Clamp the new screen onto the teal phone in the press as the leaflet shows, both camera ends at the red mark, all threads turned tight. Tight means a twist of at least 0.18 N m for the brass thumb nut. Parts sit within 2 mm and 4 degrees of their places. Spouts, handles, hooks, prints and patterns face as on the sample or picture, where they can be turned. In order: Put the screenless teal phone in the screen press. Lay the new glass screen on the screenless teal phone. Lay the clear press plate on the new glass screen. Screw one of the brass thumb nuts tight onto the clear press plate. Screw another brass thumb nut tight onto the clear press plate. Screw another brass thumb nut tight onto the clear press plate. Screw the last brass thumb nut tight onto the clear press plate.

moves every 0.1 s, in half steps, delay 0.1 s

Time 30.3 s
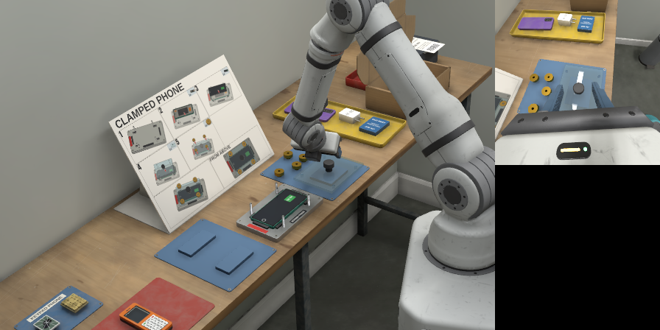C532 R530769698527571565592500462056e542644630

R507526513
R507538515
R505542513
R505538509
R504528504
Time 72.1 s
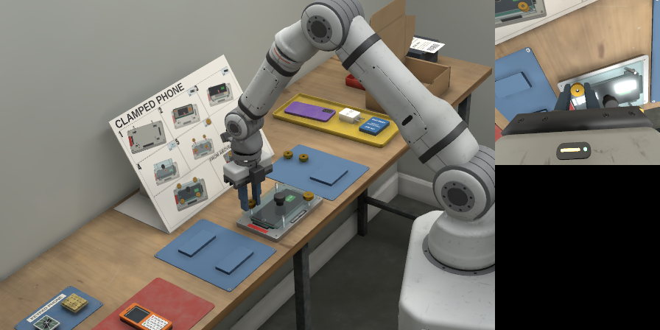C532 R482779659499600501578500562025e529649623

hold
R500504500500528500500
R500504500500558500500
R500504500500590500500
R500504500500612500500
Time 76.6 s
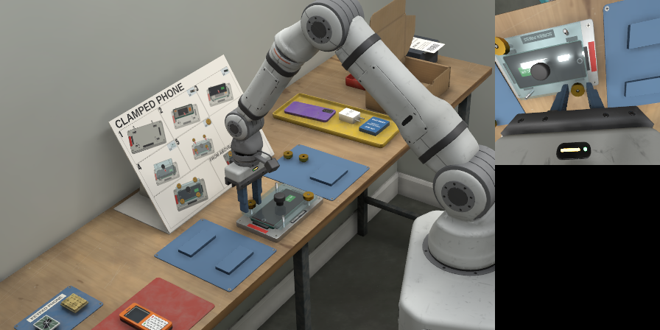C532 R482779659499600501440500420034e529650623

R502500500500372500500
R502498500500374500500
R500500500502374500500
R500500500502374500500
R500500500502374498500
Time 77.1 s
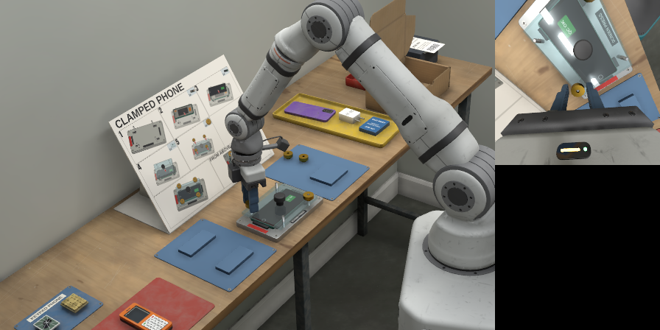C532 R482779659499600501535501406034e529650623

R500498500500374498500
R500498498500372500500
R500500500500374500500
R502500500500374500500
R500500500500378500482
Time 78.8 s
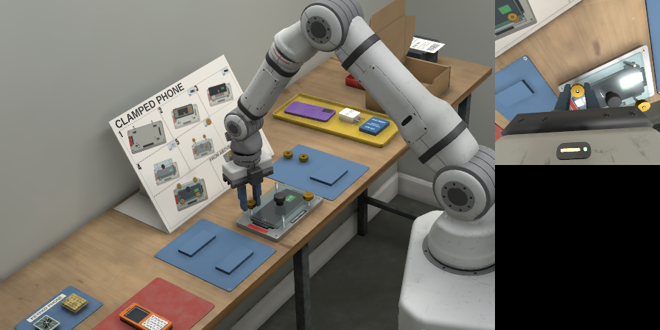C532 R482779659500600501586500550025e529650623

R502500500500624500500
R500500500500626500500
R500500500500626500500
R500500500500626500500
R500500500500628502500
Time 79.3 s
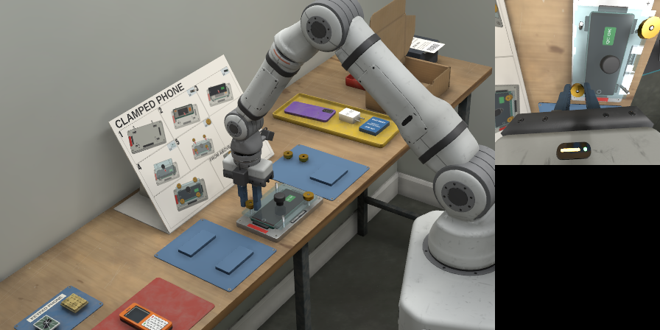C532 R482779659500600501581501441025e529650623

R500500500500628502500
R498500500500626500500
R498500500500626500500
R498500502500626500500
R498500502500626502500
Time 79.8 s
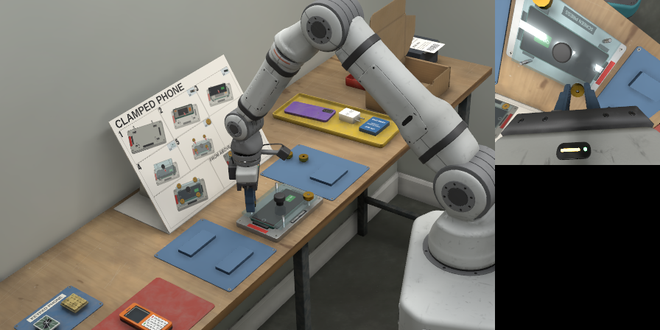C532 R482779659500600501482501402025e529650623

R498500502500626502500
R498500502500628502500
R500500502500628500500
R500500504500626500500
R500500504500626500500
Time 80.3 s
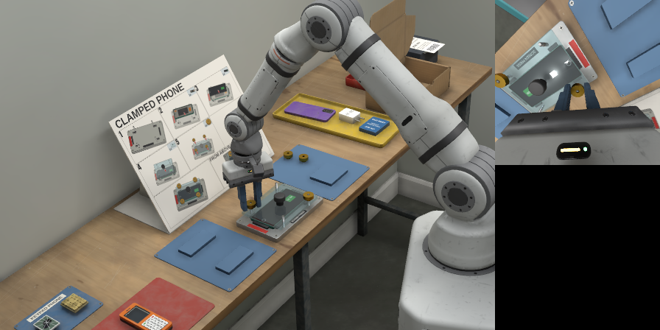C532 R482779659500600501404500472025e529650623

R500500504502628500500
R500500504502628500500
R502500504502626500500
R502500502500626502500
R502500502500626502500
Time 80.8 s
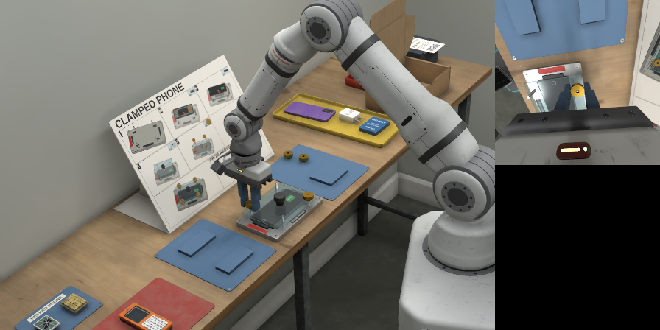C532 R482779659500600501432499574025e529650623

R502500502502626500500
R502500502500624500500
R502500502500606500500
R502500502500576500510
R502500500500518500509
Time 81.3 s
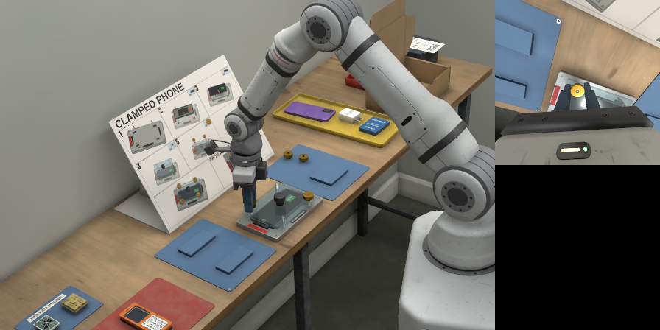C532 R482780659499600501521499598025e529650623

R502500500500460500500
R502500500500414500500
R500498500502388500500
R500498500502376500500
R500500500500374498500
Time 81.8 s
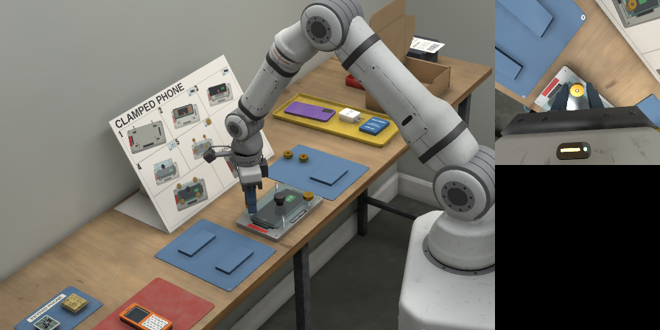C532 R482780659499600501484499599034e529650623

R500500500500374498500
R500500500500372500500
R500498500500372500500
R500500500500374500500
R500500500500374500500
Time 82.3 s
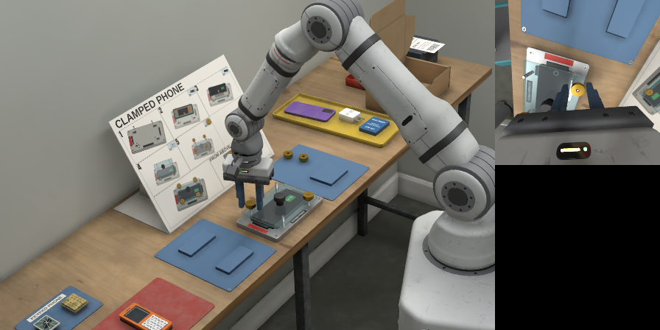C532 R482779659499600501402499518034e529650623

R500500500500374498500
R500498500500374498500
R500500500500374500500
R502500500500374500500
R502500500500372500500
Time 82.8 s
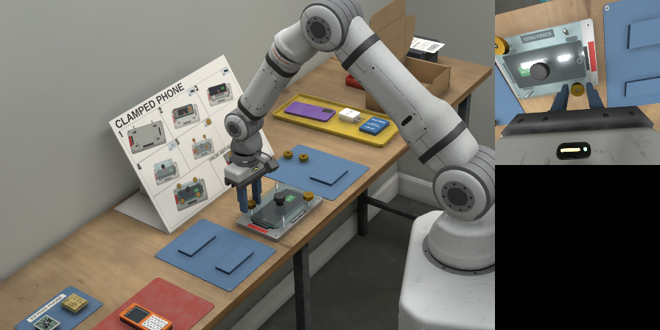C532 R482780659499600501440500420034e529650623

R500500500500372500500
R498500500500374500500
R500498500500374500500
R500498500502374500500
R502500500502374500500
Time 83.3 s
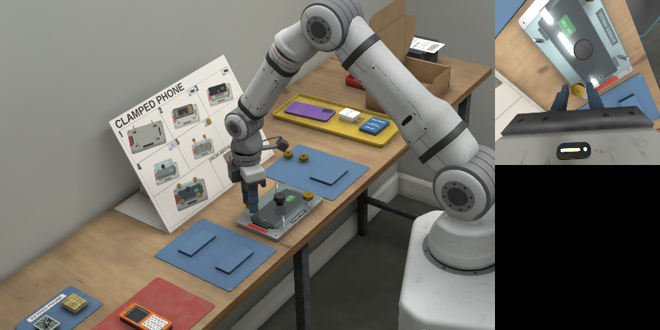C532 R482779659499600501545501411034e529650623

R500500500500374500500
R500500500500374498500
R500500500500374500500
R500500498500372500500
R502500500500376500482
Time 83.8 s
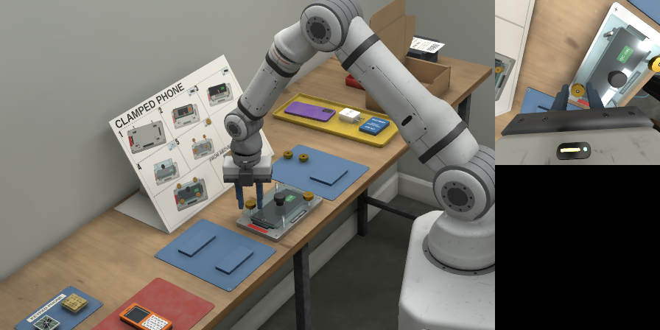C532 R482780659500600501600500501034e529650623

R500498500502396500500
R500500500500422500500
R502498500500456500500
R502500500500482500500
hold
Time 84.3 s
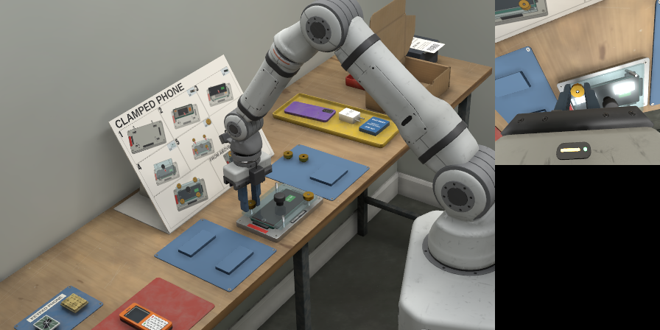C532 R482780659500600501577500564025e529650623

hold
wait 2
R502500500500528500500
R502500500500560500500
R502500500500592500500
R502500500500612500500
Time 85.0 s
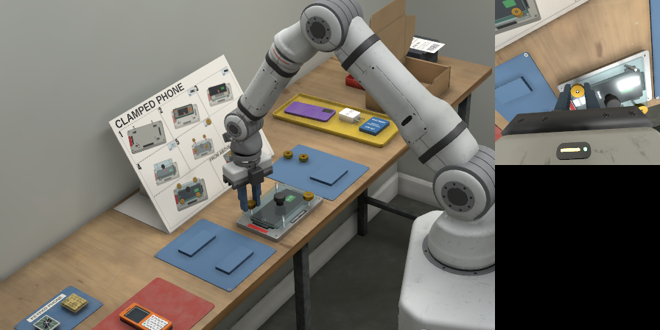C532 R482780659500600501587500550025e529650623

R502500500500624500500
R500500498500626500500
R500500498500626500500
R500500500500626502500
R500500500500626502500
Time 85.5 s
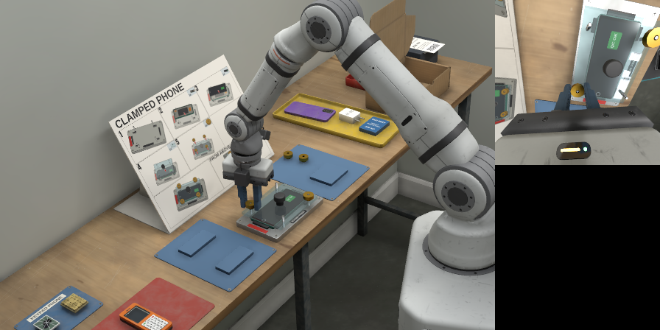C532 R482780659500600501587501450025e529650623

R498500500500628502500
R498500500500628500500
R498500500500626500500
R498500502500626502500
R498500502500626502500
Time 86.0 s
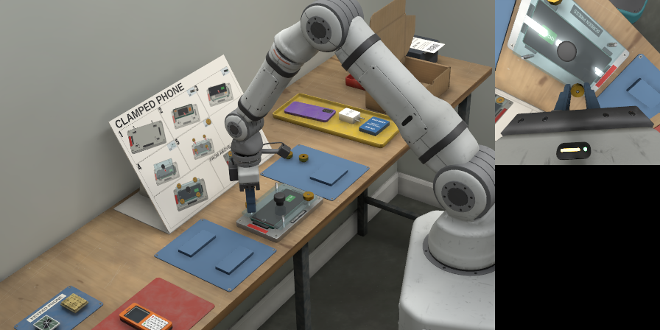C532 R482780659500600501504501400025e529650623

R498500502500628502500
R498500502500628500500
R498500504500626500500
R500500504500626502500
R500500504502626502500
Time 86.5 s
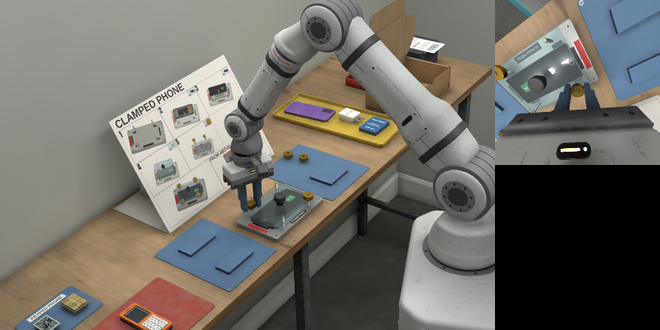C532 R482780659500600501408500462025e529650623

R500500504502628500500
R500500504500628500500
R502500504500626500500
R502500504500626500500
R502500502500626500500
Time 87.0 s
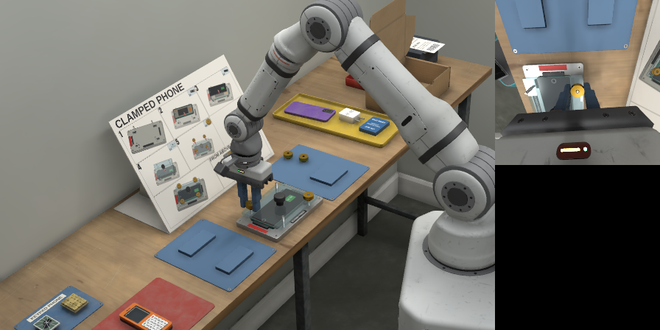C532 R482780659500600501425499566025e529650623

R502500502500626500500
R502500502500624500500
R502500502500606500500
R502500502500576500510
R502498500500518500509
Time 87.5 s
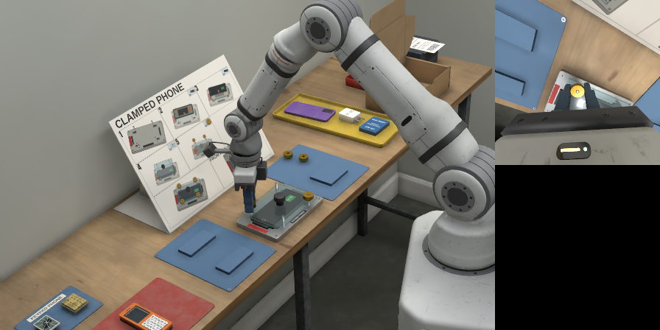C532 R482780659500600501513499599025e529650623

R502498500500462500500
R502500500500416500500
R500500500500392500500
R500500500500380500500
R500500500500378500500
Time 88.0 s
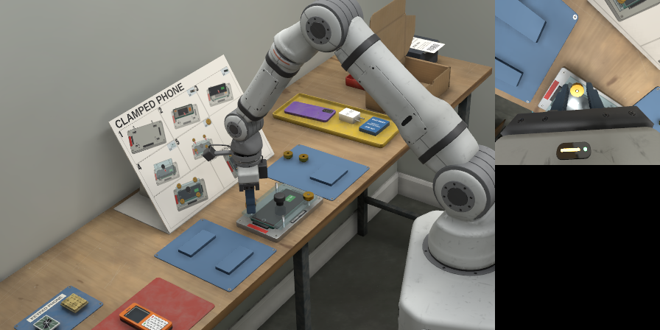C532 R482780659500600501496499600034e529650623

R500500500500378500500
R500500500500378500500
R500498500500378500500
R502498500500378500500
R500500500500378500500
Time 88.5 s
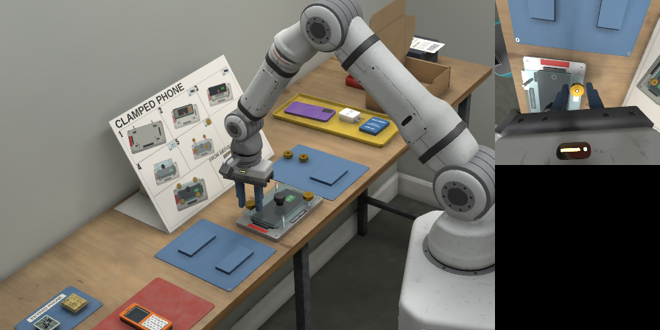C532 R482780659500600501406499534034e529650623

R500500500500378500500
R500500500500376500500
R500500500500376500500
R500500500500378500500
R500500500502382500482
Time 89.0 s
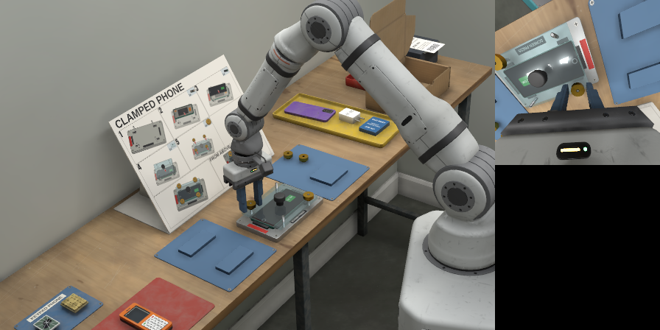C532 R482780659499600501426500433034e529650623

R500498500502400500500
R500498500500426500500
R500500500500480500500
R502500502500534500500
R502500500500580500500
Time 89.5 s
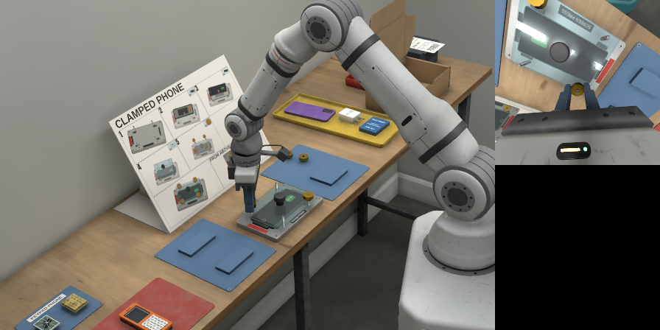C532 R482780659499600501487501401024e529650623

R502500500500604500500
R502500500500614500490
R502500500500616500500
R502500500500616500500
R502500500500614500500
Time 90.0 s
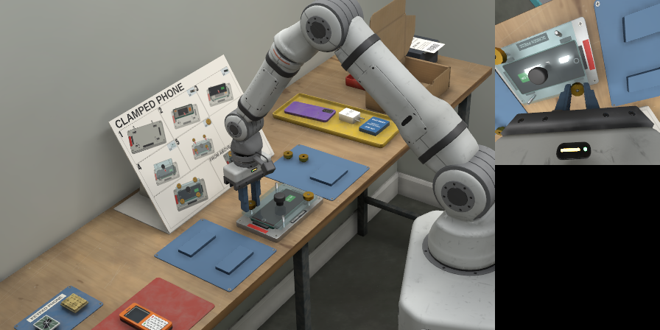C532 R482780659499600501417500444023e529650623

R502500500500608500500
R500500500500602500500
R500500500500588502500
R500500500500572502500
R500500500500554500500
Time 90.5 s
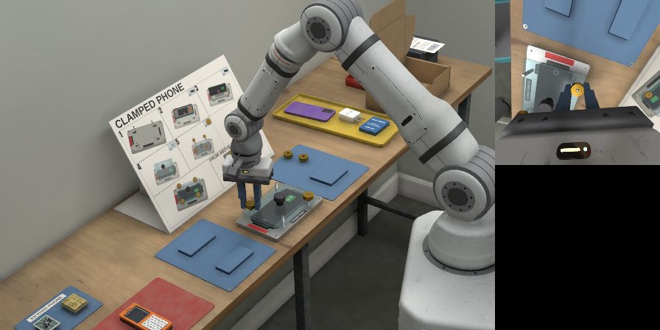C532 R482780659500600501403500525023e529650623

R500500500500540500500
R500500500500522502500
hold
hold
R500500500500518500500
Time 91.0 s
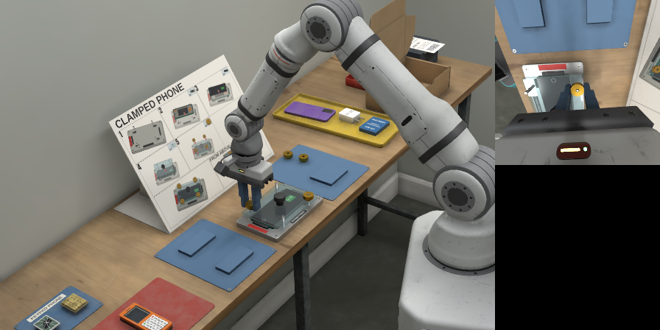C532 R482780659500600501419499559023e529650623

R500500500500538500500
R500500500500544500500
R500500500500540500500
R500500500500528500500
hold
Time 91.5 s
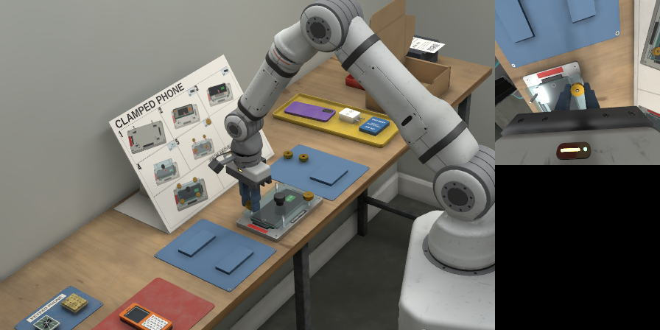C532 R482780659500600501434499575024e529650623

hold
R500500500500502500514
R500498500
hold
R500496502
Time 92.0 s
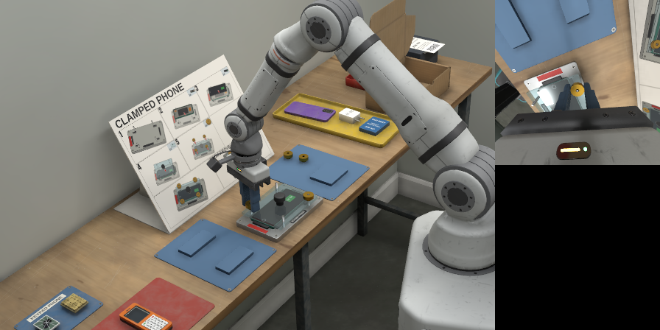C532 R482780659500600501440499580030e529650623

R502488504
R507476511
R516460526500488502500
R524452544500474502500
R538458568500450500500
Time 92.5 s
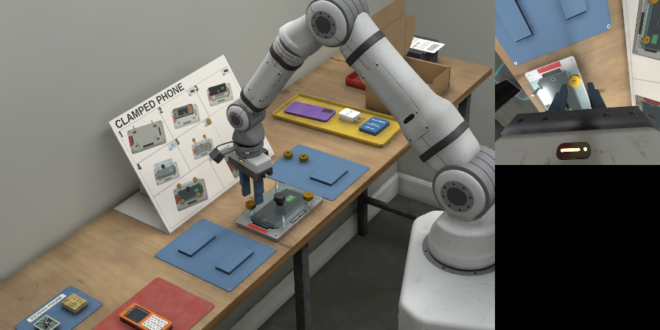C532 R483775661500600501439499579038e532647623

R548474587500430500500
R553488595500414500500
R553498597500408500500
R552500593500404500500
R550500591500402500500
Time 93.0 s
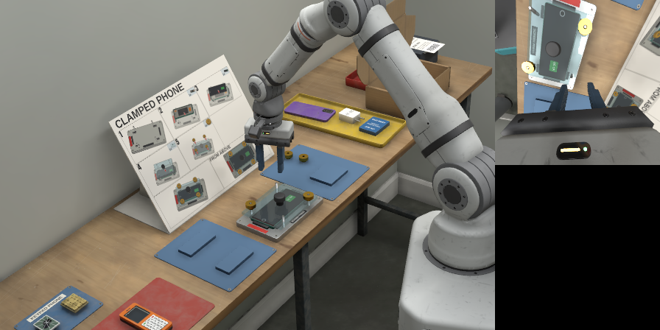C532 R497769685499600500402499521038e540647632

R550500589500402500500
R552502589502402500500
R552504593502406500500
R553508595502412500500
R545524582500426500500
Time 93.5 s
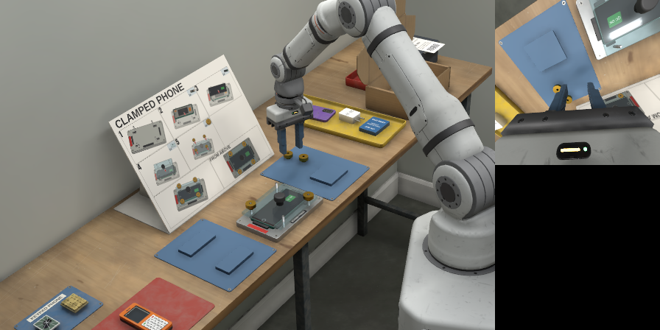C532 R510769708499600500419499441038e547653644

R536538562500444500500
R521540538502466500500
R510530519502484500500
R503516506
hold
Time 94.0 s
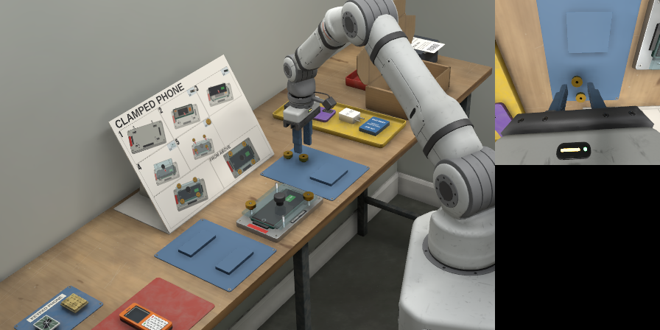C532 R517777720500600500445499417038e550663654

hold
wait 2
R500510500500496500500
R502520500500494500500
R502532498500492500500
R502536498500494500500
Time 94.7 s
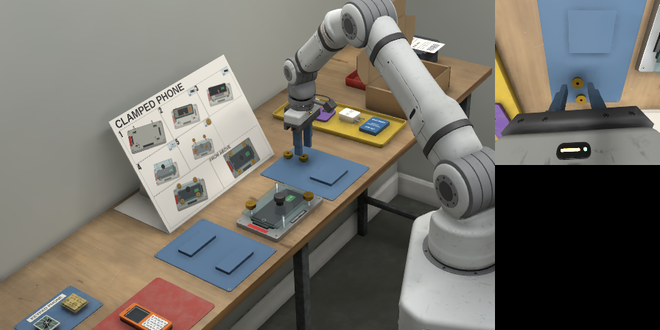C532 R517780720500600500447500415038e550665655

R500532500500496500500
R500522500500500500479
R500510500500506500500
R502502500500510500500
R500500500
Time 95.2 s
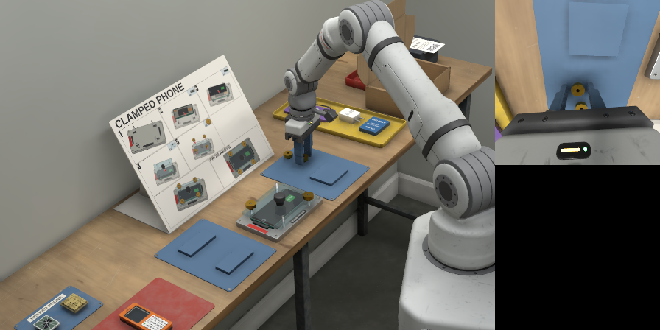C532 R517786720500600500448500415033e549668657

hold
hold
R500488496
R499472494500494500490
R497446486500476500500
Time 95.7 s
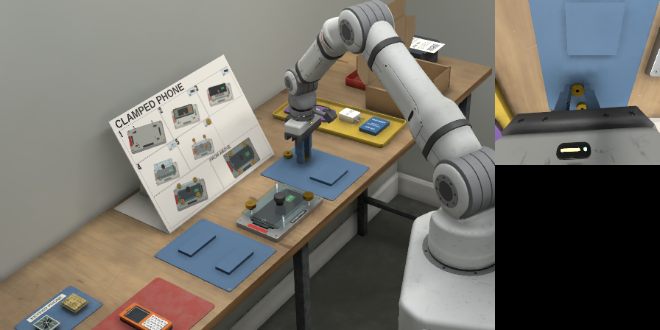C532 R517786720500600500445500416025e549668656

R494430475500456500500
R490426453500432500500
R484436430500414500500
R482458416500404500500
R482482412500402500500
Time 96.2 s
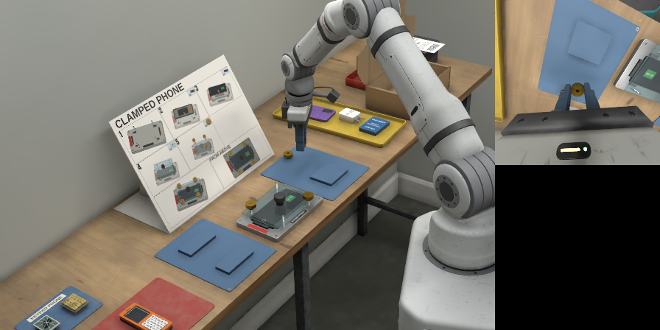C532 R515770710500600500488500401024e550654647

R484496412500402500500
R484500416500402500500
R484498418498402500500
R484500418498402500500
R484498418500402500500
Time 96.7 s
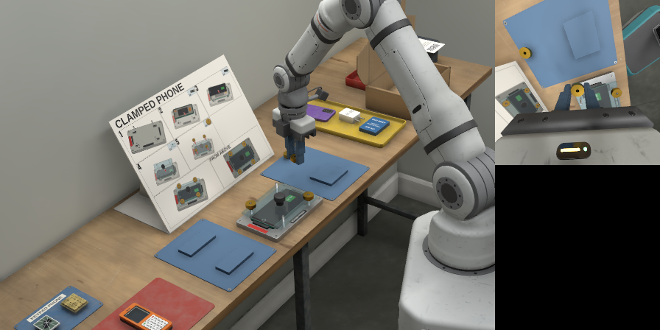C532 R510768688501600500568500426024e548644635

R484500416500402500500
R484498414500402502500
R482500412500402502500
R481500404500404500500
R479502400500406500500
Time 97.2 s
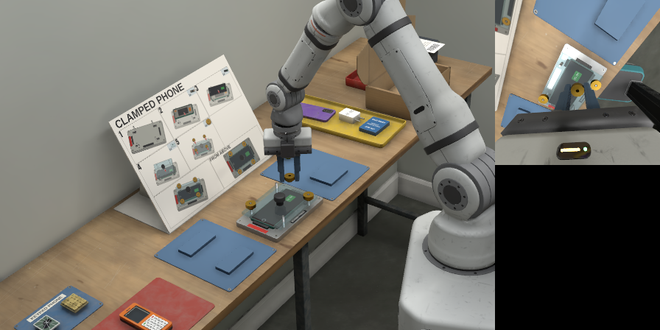C532 R506768667500600501600500504024e546638624

R482512408498422500500
R485520422498442500500
R491526447498466500500
R493524469500484502500
R499516488
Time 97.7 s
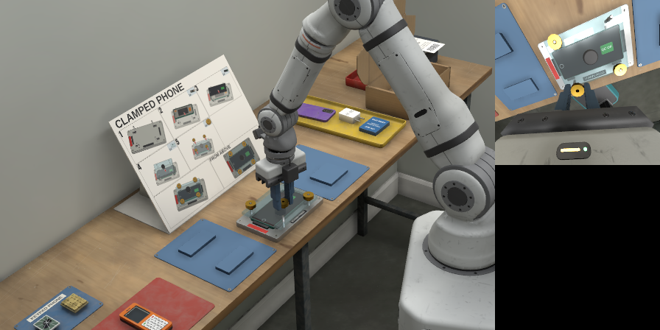C532 R501772646500600501580499561024e541636614

hold
hold
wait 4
R498500500
R498504500
R500506500
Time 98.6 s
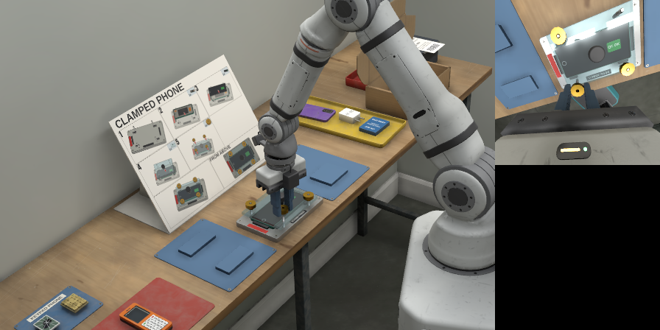C532 R501774644499600501578500562024e540637615

R500506502
R500508502
R500510500
R500510500
R500510500
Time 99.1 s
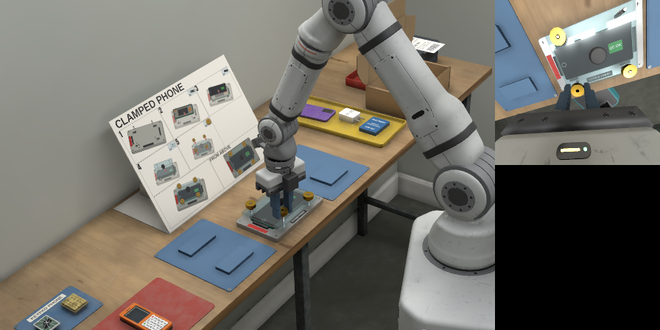C532 R501776644499600501578500562024e539638616

R500512500
R500510500
R500508500
R500506500
R500504500
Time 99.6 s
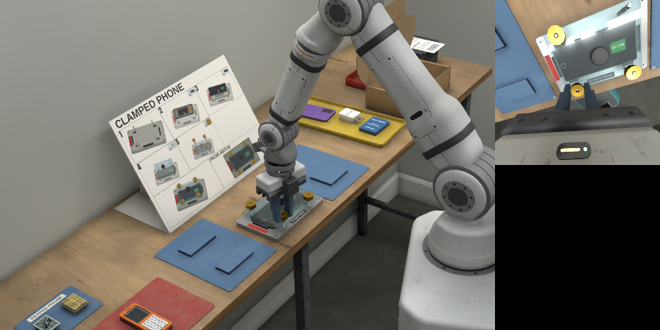C532 R501779644499600501578500562024e537639617

hold
hold
R500502500500526500500
R500502500500558500500
R500502500500590500500
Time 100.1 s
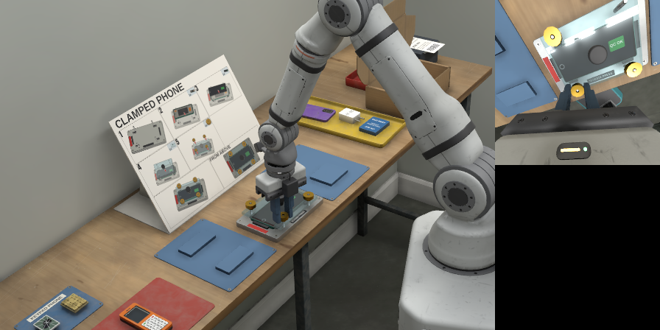C532 R501779644499600501585500553024e537640617

R500502500500612500500
R500502500500624500500
R500502500500626500500
R498502500500626500500
R498502500500626502500
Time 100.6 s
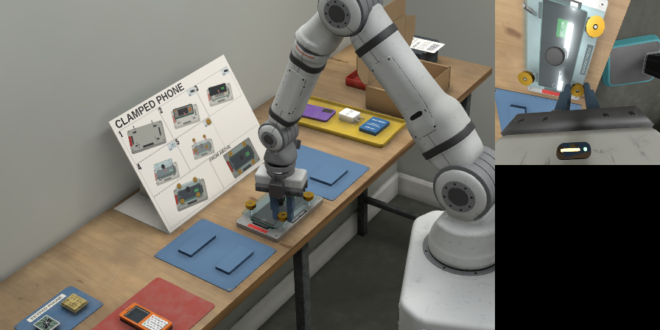C532 R501779644500600501591501458024e537640617

R498502500500628502500
R498502502500628502500
R498502502500626500500
R498502502500626500500
R498502502500628502500
